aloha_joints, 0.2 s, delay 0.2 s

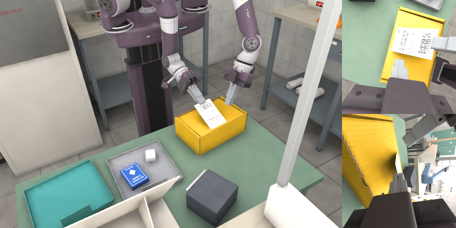R joints -36 28 83 70 30 -63 -89, 452 -26 963, 88 10 -46, 46 5 89, 0. L joints -4 41 43 65 -126 -33 58, 518 56 970, 11 -45 -89, -98 -19 -2, 0. Torso joints 863. Base. Camera 1187 -496 1579, -72 33 -61, 46 88 -7
[-0.076, 0.724, 0.756, 1.132, -2.201, -0.579, 1.015, 0.00, -0.631, 0.481, 1.455, 1.224, 0.519, -1.107, -1.557, 0.00, 0.863, 0.000, 0.000, 0.000]

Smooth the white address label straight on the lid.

[-0.188, 0.816, 0.716, 1.074, -2.146, -0.535, 1.084, 0.00, -0.656, 0.611, 1.463, 1.134, 0.530, -1.146, -1.529, 0.00, 0.863, 0.000, 0.000, 0.000]
